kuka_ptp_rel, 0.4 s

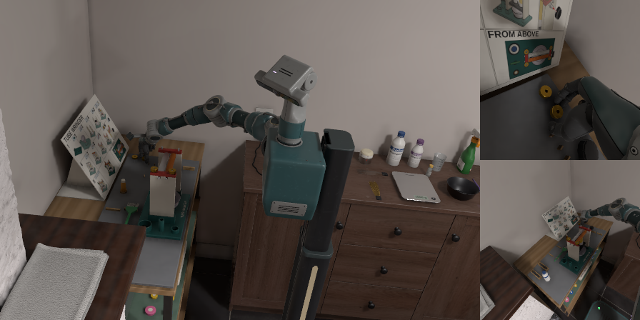R joints 77 51 -120 41 72 -40 79, 608 -595 30, 0 0 -100, 46 -89 1, 35, tips 15 22 125, 24 72 126, 6 72 126, -10 40 66, -22 39 59. Torso joints 712. Base. Camera 209 1233 1194, -1 -85 -52, -99 -5 10

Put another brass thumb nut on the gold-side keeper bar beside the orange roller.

GRIP(20.9)
SET_thumb({thumb_x 0.0, thumb_y 8.2, thumb_z 0.0})
SET_index({index_x 0.0, index_y -6.8, index_z 0.3})
SET_middle({middle_x 0.1, middle_y -7.2, middle_z 0.0})
